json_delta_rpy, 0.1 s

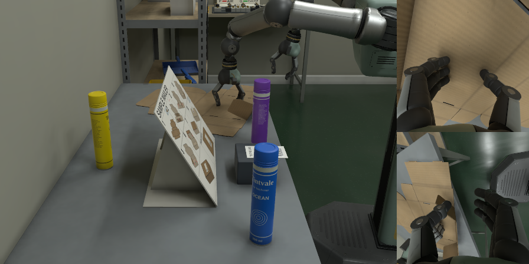R 397 -180 105, 25 -2 -97, -97 7 -25, 44, tips 0 -32 145, 23 31 147, 0 30 146, -23 30 147. L 601 9 19, 0 0 -100, 96 29 0, 59, tips 0 43 144, 23 -33 145, 0 -33 145, -23 -34 145. Base. Camera 378 1672 624, 19 -89 -40, -98 -20 -1

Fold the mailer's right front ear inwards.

{"right": {"position": {"x": 6.9, "y": 6.3, "z": -13.0}, "rotation": {"roll": -0.1, "pitch": -0.3, "yaw": -1.2}}, "left": {"position": {"x": 0.4, "y": 0.8, "z": -0.1}}, "base": {"forward": -0.3, "left": -0.2, "turn_left": 0.0}}
